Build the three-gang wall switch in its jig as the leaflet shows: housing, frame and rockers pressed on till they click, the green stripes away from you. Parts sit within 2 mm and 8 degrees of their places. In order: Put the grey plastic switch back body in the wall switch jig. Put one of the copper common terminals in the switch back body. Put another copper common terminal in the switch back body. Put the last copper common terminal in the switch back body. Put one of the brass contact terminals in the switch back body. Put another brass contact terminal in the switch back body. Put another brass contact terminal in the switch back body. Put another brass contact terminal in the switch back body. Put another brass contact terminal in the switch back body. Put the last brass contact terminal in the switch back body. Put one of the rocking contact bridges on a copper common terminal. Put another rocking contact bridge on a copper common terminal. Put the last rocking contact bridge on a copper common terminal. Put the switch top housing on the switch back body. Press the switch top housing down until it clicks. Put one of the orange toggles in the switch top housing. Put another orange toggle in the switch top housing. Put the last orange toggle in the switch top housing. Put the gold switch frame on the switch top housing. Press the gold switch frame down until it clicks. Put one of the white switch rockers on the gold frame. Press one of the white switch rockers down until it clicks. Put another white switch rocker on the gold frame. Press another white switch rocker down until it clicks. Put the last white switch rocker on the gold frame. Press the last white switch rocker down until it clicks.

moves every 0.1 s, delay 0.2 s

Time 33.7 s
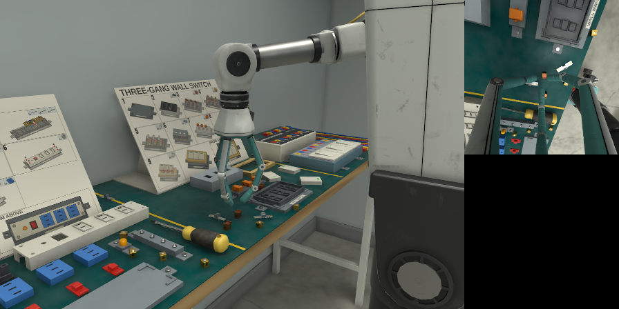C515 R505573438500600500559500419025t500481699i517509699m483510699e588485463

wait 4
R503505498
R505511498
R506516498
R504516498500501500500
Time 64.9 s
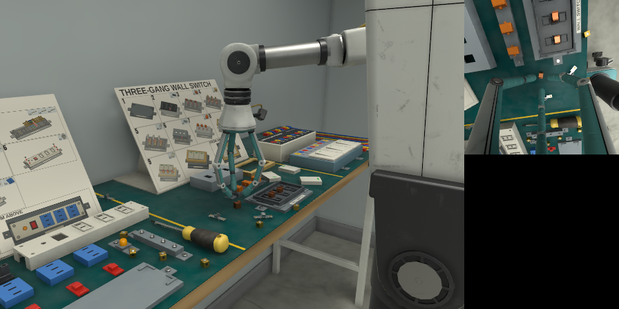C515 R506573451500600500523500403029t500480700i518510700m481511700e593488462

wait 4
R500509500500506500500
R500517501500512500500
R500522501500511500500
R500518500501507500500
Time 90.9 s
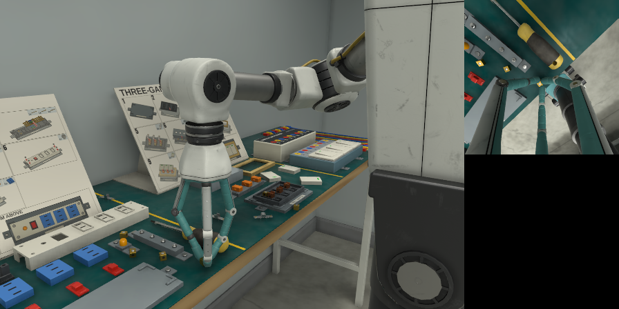C515 R493577390500600500591500459006t500490700i504502698m489507700e556510452

R510468514500512500500i496498499e514482513
R515477521500516500500
R518485529500520500500
R524492539500524500500m507494497
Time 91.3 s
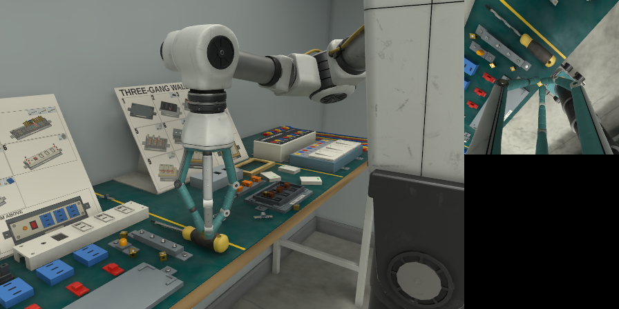C515 R496564395499600500586500449006t500490699i504502699m489508699e559505455

R530496548500527499500t500506498
R535498557500529499500
R538499562500530499500
R539499566500530500500
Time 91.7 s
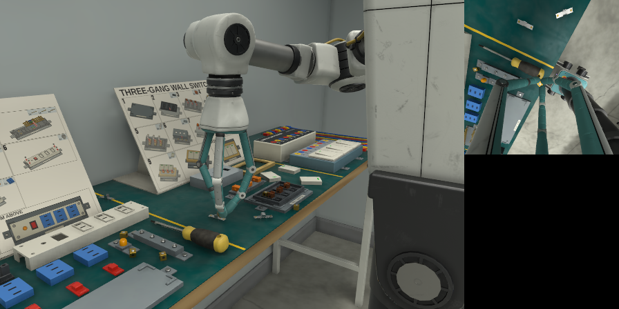C515 R503563407500600500570500429006t500490699i504502699m489508699e578499460

R540499566500531500500
R539499566501530500500
R538499563501530500500
R535500558501528500500
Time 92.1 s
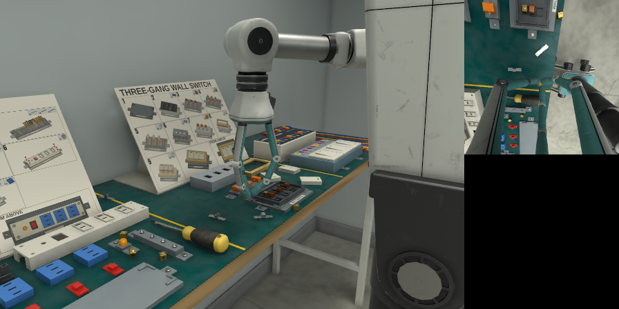C515 R516563430500600499541499409006t500490699i504502699m489508699e602487460

R531502551501526500500
R525507541501523500500
R519513532500520500500
R513521520500515500500
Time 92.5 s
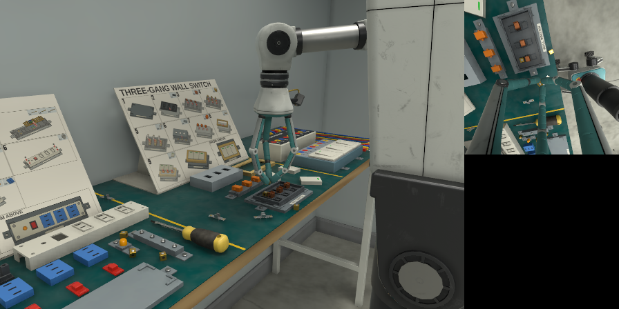C515 R528564450500600500509500400006t500490699i504502699m489508699e616476456

R508526511500511500500
R504525504501506500500
R501520500501503500500
R500511499
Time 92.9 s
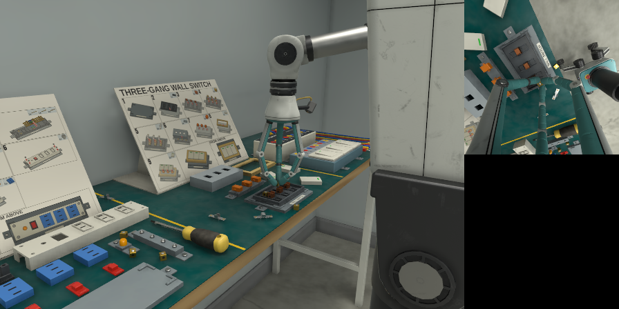C515 R532571457500600499492499400006t500490699i504502699m489508699e618476455

R500505498
hold
hold
hold
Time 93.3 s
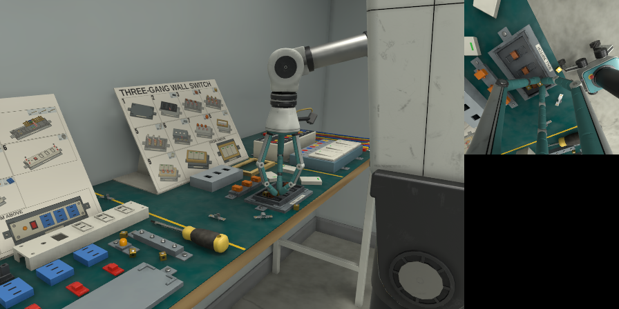C515 R532575457500600500490500401006t500490699i504502699m489508699e618477456

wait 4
R500499499i496499498m507493496
R500500499500501500500
R500501499
R500503499
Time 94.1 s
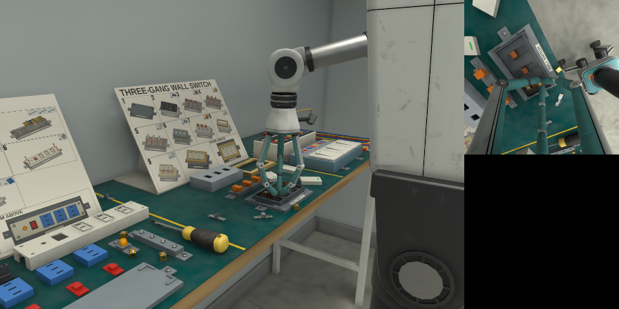C515 R532575457500600500490500400006t500490699i504503699m489508699e618477456

R500504499500501500500
R500504498
R500504498
R500504498
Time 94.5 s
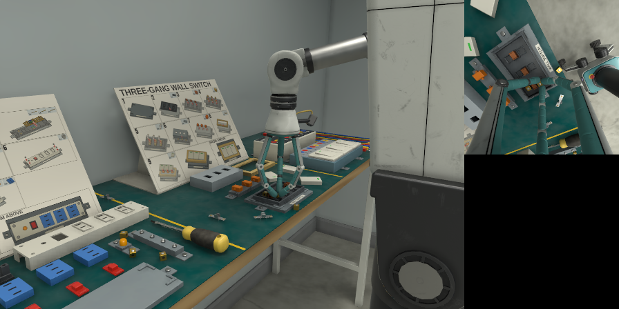C515 R532577457500600500489500401006t500490699i504503698m489508699e617478456

R500504499
R500498499
hold
hold
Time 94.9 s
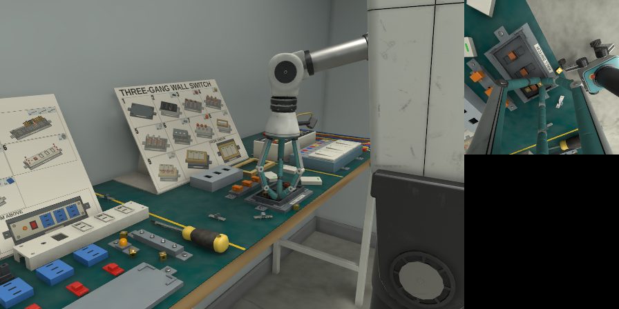C515 R532578457500600500489500401006t500490699i504503698m490508698e617478456

hold
hold
hold
Rt500503499i498499500m505496499
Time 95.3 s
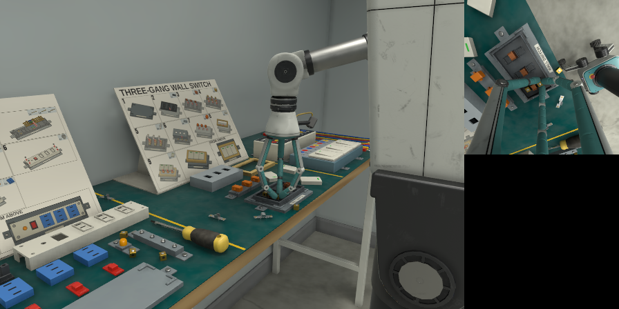C515 R532577457500600500489500401006t500490699i504503698m489508698e617478456

Rt500501500i499500500m501499500
Rt500499500i501500500m499500500
Rt500498500i501501500m499500500
R499499499t500498500i502501500m498501500
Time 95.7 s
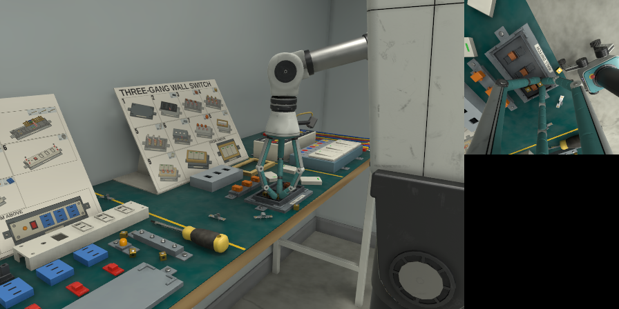C515 R532577457500600500489500401007t500490699i504503699m489508699e617478456

Rt500497500i503502500m498501500
Rt500494500i509505500m494503500
Ri509505500m495501500
Rt500496500m498500500
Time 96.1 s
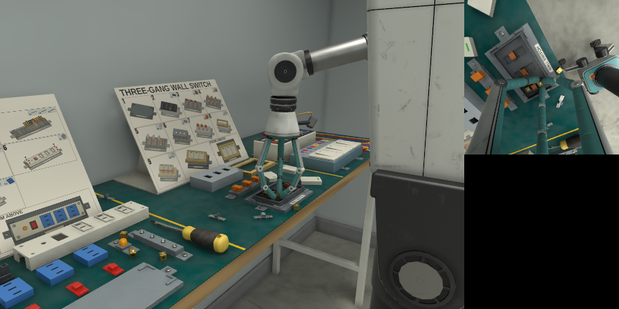C515 R532577457500600500489500401013t500486699i507505699m486510699e617478456

Ri506502501m501498500
Ri505502502
Ri506502502
R501497498
R501492498i507503502
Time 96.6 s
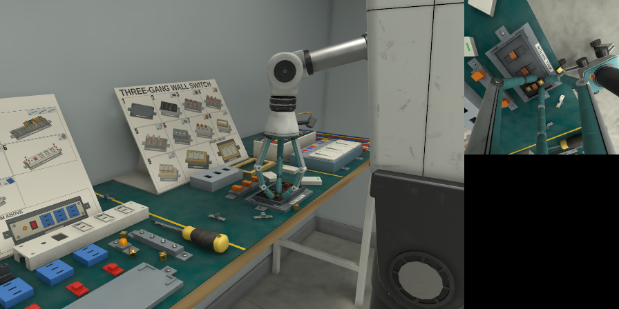C515 R532577457500600500489500401022t500481699i513508698m484509699e617478456

R501488498
Ri502501501
Ri498499499
Ri497499499
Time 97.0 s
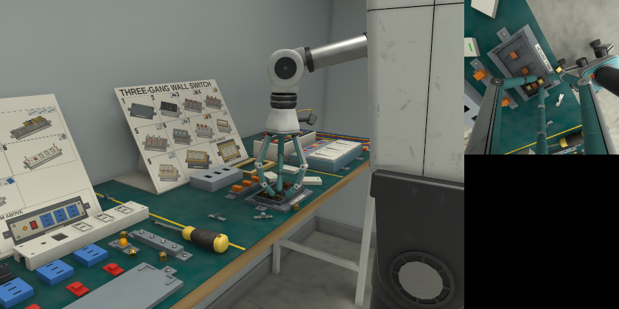C515 R532575457500600500489500401027t500481699i520511700m484509699e618477456

hold
hold
R500489499
R498481497500499500500t500504499i495497499m505497499
R492475491t500502500i498499500m501499500
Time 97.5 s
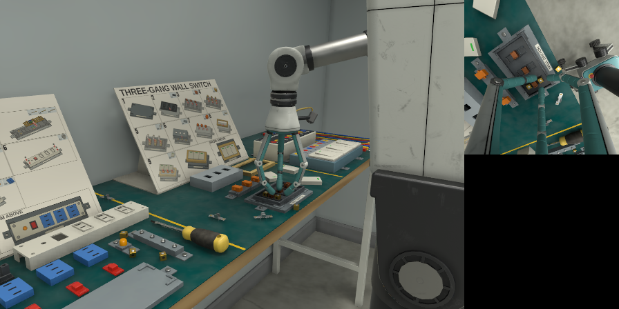C515 R532574457500600500489500401025t500481699i517510699m484509699e618477455

R484478482500498500500t500502499i497498499m503499499
R472484469500497500500t500504499i494497498m505497498
R462491459500497500500t500499501i501500501m499501501
R452495450500497500500
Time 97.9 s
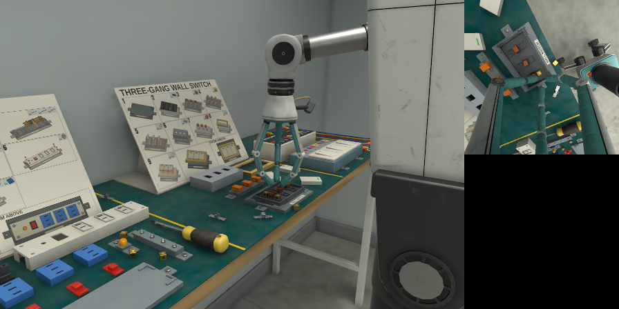C515 R528567452500600500491500400016t500485698i513507698m488507698e615478457

R446497444500497500500
R443498440500496500500i501501500
R443498439500496500500e427539501
R443498439500496500500e424534496
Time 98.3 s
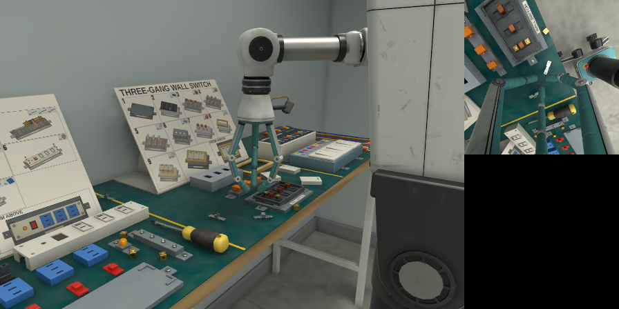C515 R511566435500600500494500400021t500483700i515508700m486508700e596493459

R444498440500496500500
R443499440500496500500
R444499441500496500500
R448499444500497500500
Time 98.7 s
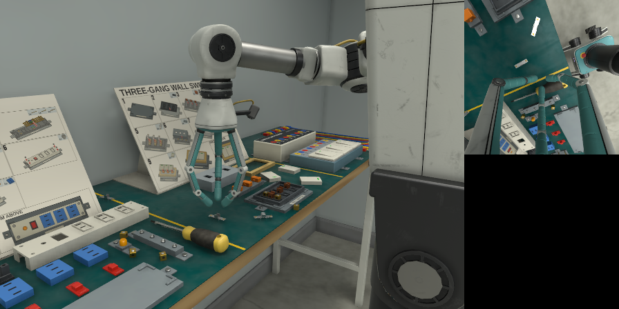C515 R492566415500600500499500400021t500483700i515508699m486508700e569504457

R454501450500497500500e438503483
R464505460e453498487
R473510471500498501500
R485514482500498501500
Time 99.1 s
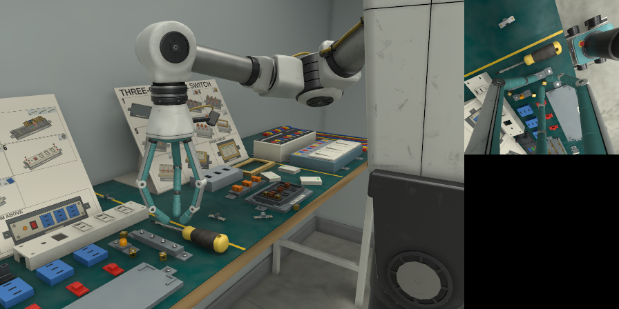C515 R475566398501600500503500400021t500483700i515508699m486508700e545508450

R493515491
R499511496
hold
hold
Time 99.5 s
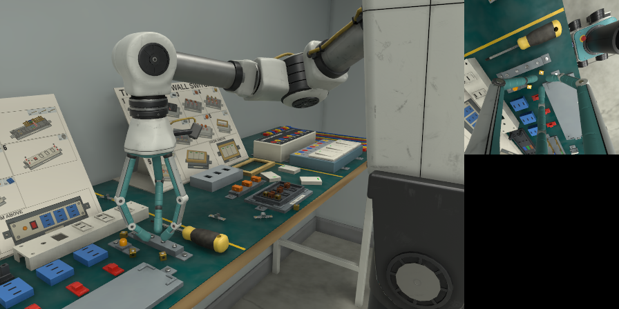C515 R471571394500600500504500400021t500483700i515508699m486508700e541509447

R500499499
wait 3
R500508499
R500516499
R501521499
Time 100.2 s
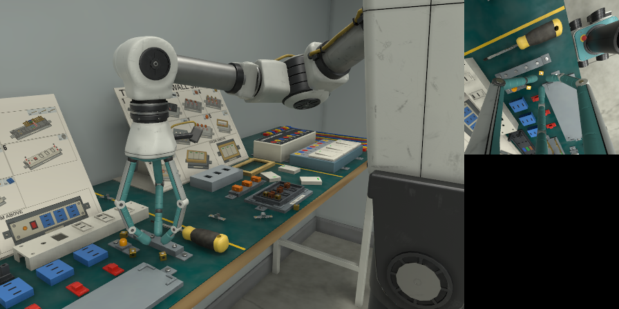C515 R471572394500600499505500400021t500483700i515508699m486508700e542510447

R500517499
R500510499
R500504499
hold
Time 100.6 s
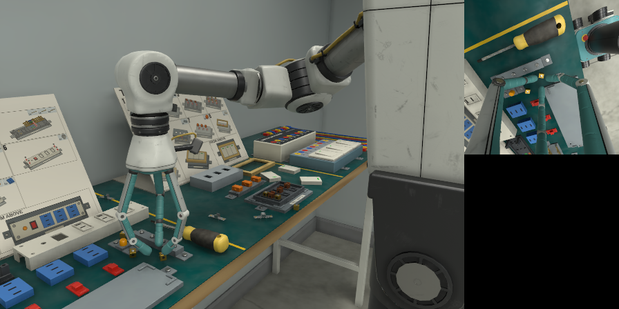C515 R471578394500600499505499400021t500483700i515508699m486508700e543512446

hold
hold
R500500499
R500502499
R500504499
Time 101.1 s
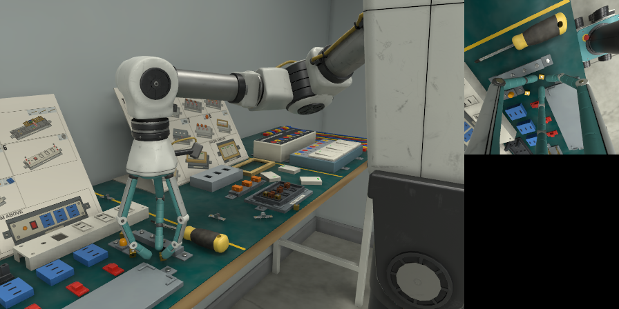C515 R471579394500600500505500400021t500483700i515508699m486508700e543512446

R500504498
R500503498
hold
hold
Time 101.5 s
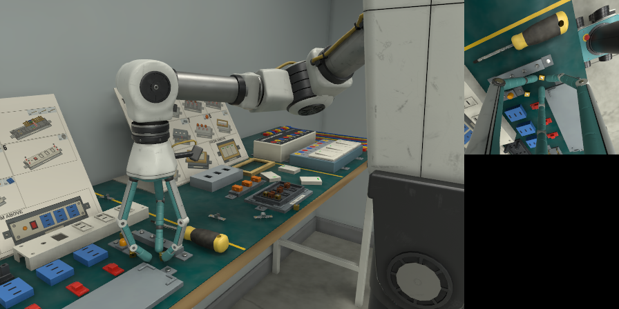C515 R471580394500600500505500400021t500483700i515508699m486508700e543513446

hold
Rt500502500i498499500
hold
Ri498499500
Rt500502500i497498500
Rt500502500
Rt500502500i497498500
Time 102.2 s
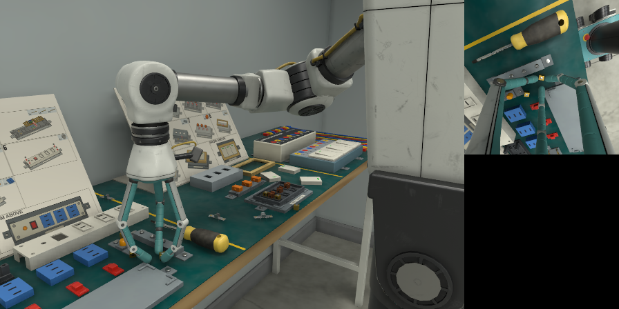C515 R471581394500600500505500400018t500485700i513507699m486508700e543513446

Rt500503500i497498499
Rt500502500i496498499
hold
Ri497497499
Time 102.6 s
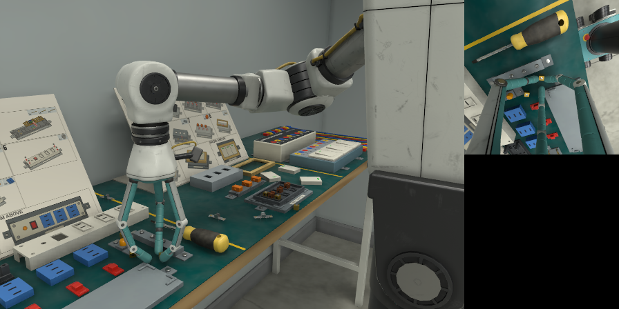C515 R471581394500600500505500400015t500487700i510506700m486508700e543513446

Ri498497499
Ri499497499
Rt500502500
hold
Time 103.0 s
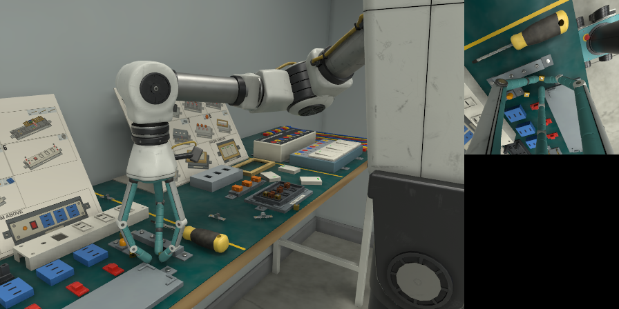C515 R471581394500600500505500400015t500487700i510506699m486508700e543513446

R500494499
R501485499
R501474500501501500500
R503466502501502500500
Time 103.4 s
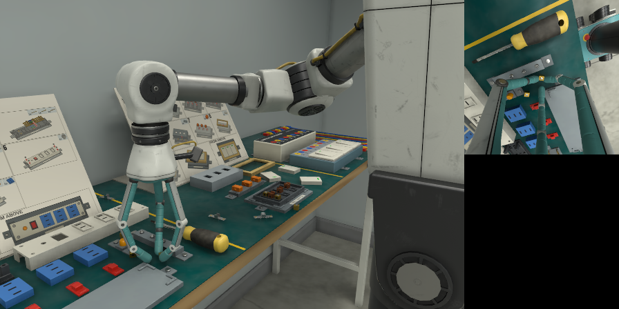C515 R471580394500600500505500400015t500487701i510506699m486508700e543512446

R506466507500505500500
R512470514500507500500
R519479524500511500500
R527486535500513500500
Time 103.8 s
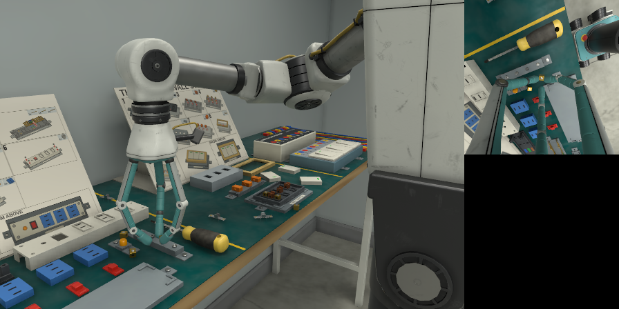C515 R472570395500600500501500400015t500487701i510506699m486508700e544509449

R535493545500516499500
R542497554500517499500
R546499560500519499500
R548499563500520500500
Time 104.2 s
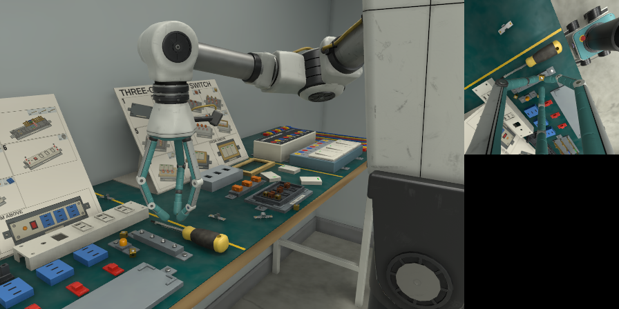C515 R481565408500600500486500401015t500487701i510506699m486508700e559505455

R548498563501521500500
R548498563501521500500
R548498562501521499500
R548499563500522499500e564465500
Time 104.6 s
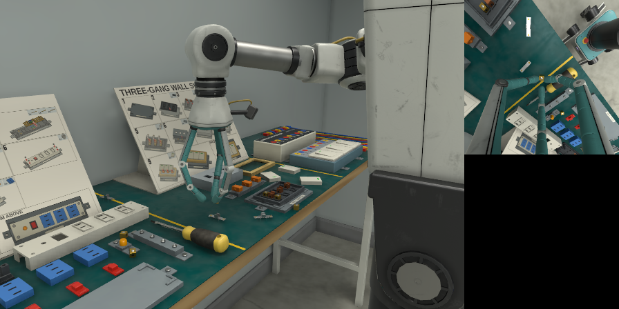C515 R497565429500600500463500407015t500487701i510506699m486508700e584497460

R548498563500522500500
R548499563501521500500
R547498562501520500500
R544498559501518500500
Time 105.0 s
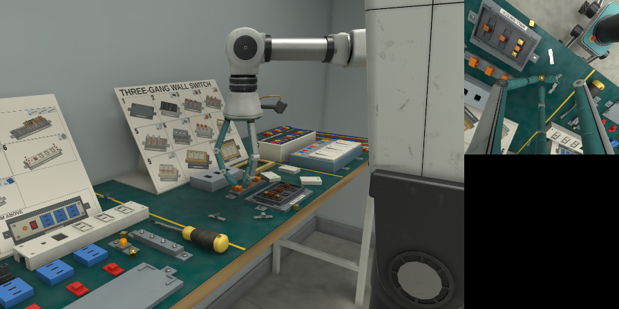C515 R514565451500600500441500419015t500487701i510506699m486508700e604486459

R540500553501517500500
R535504545501515500500
R527510534501513500500
R518517523500510500500
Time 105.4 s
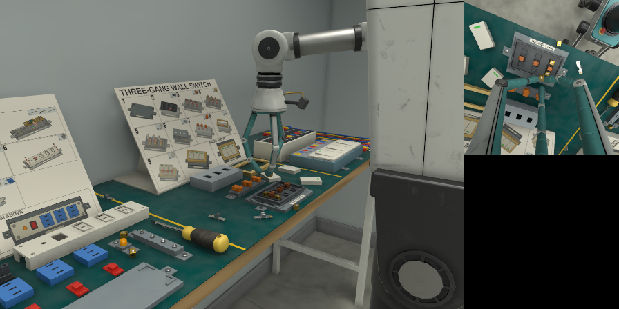C515 R528566471500600500425500434015t500487701i510506699m486508700e616477457

R510521512500507500500
R504520505
R501515500
hold
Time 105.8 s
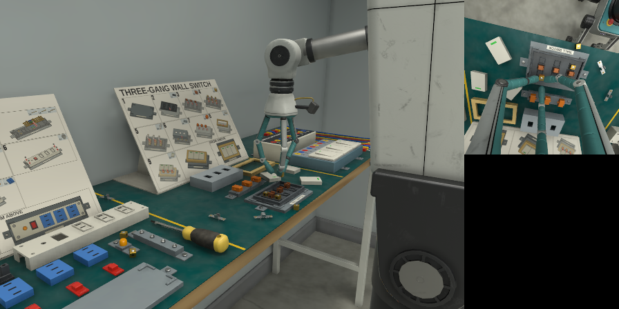C515 R534572479500600500418500443015t500487701i510506699m486508700e617477456

hold
hold
hold
hold
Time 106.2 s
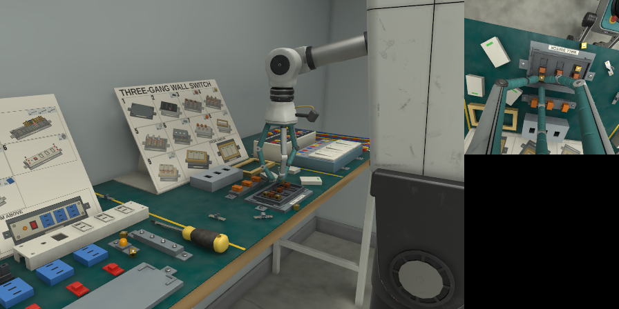C515 R534575479500600500418500443015t500487701i510506699m486508700e617477456

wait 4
R500499499500501500500
R500500500
R500501500500502500500
R500502500
R500503499
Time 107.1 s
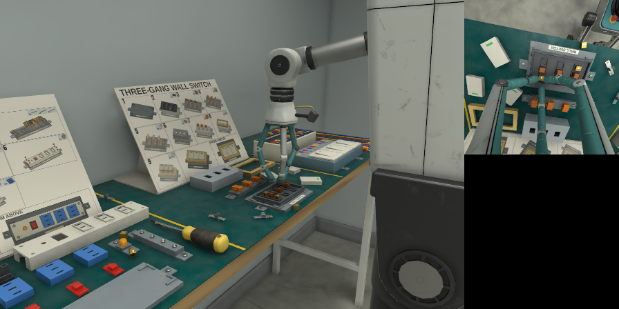C515 R534575480500600500417500444015t500487701i510506699m486508700e617478456

R500503499
R500503499
R500503499
R500503498
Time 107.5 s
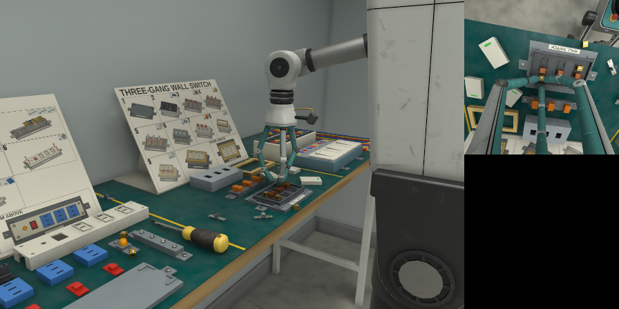C515 R534577480500600500417500445015t500487701i510506699m486508700e617478456

R500503498
R500503499
hold
hold
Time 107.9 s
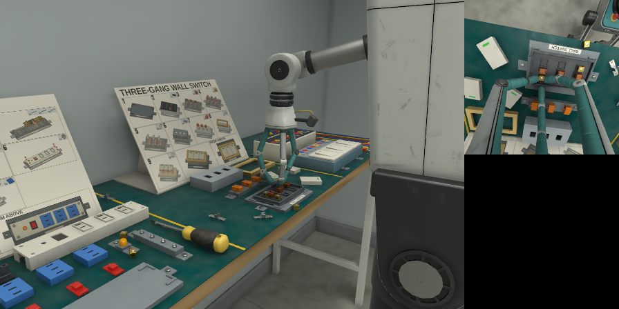C515 R534578480500600500417500445015t500487701i510506699m486508700e616479456

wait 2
Rt500501500i499498500
Rt500501500i500499500
Rt500499500i501500500
R500499498t500498500i502501500m498501500
Rt500497500i502501500m497502500
Rt500496500i503502500m497502500
Rt500493500i503502500m497502500
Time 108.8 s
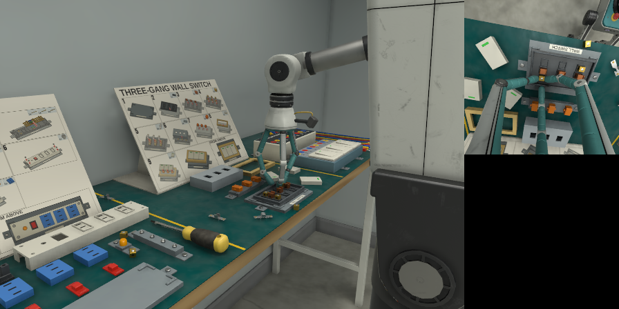C515 R534578480500600500417500445019t500485701i512508700m484509700e616479456

Rt500494499i503501500m499500500
Rm501499500
Rt500499499m502499500
Rm502499500
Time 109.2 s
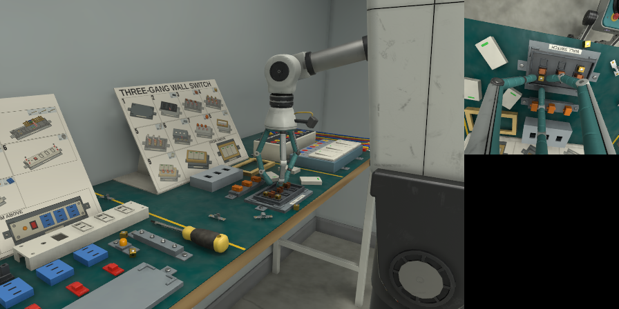C515 R534578480500600500417500445026t500480699i516509700m483510700e616479456

hold
Rt500501500
hold
R500497499t500501500
R500492499t500501500
R500488499
R500486498
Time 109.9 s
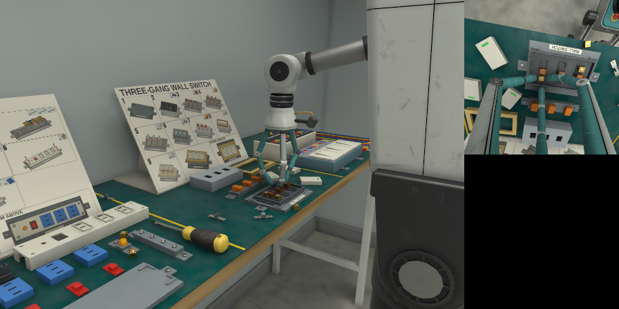C515 R534578480500600500417500445025t500481699i516509700m484509700e616479456

R500489498
R500493498
hold
hold
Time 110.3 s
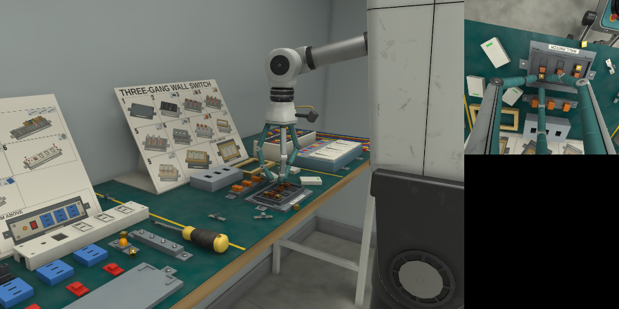C515 R534574480500600500417500445024t500481699i516509700m484509700e617477456

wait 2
R500490498500496500500
R498481497500492500500
R492476491500486500500
R485478482500480500500
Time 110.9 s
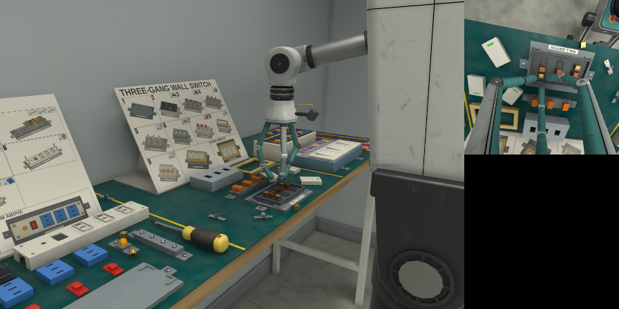C515 R534572480500600500419500442024t500481699i516509700m484509700e617477456

R473484469500473500500
R464490458500467500500
R455495448500462500500
R450497442500459500500e459528509
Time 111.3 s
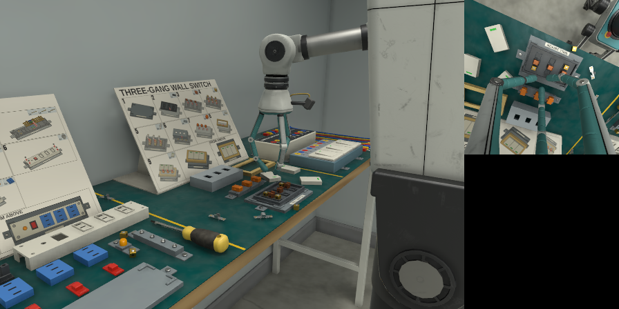C515 R527566471500600500438500422024t500481699i516509700m484509700e613479457

R447499438500456500500e451528509
R446498438500453500500
R446499437500451500500
R447499437500450500500
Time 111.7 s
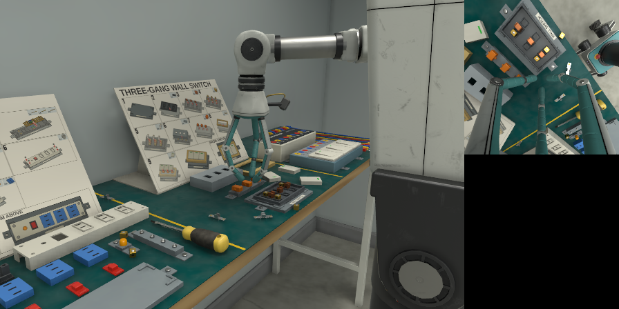C515 R510566452500600500483500401024t500481699i516509700m484509700e598489460

R447499438500449500500
R446498438500449500500
R447499438500450500500
R447499438500452500500
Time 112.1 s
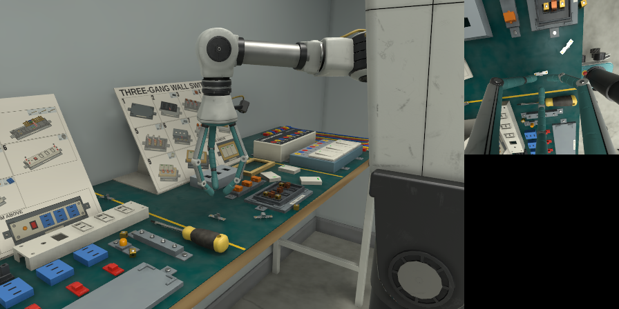C515 R491566431500600500542500409024t500481699i516509700m484509700e575498460

R447499438500454501500
R448499440500456501500
R453500444500460501500
R459502451500464500500
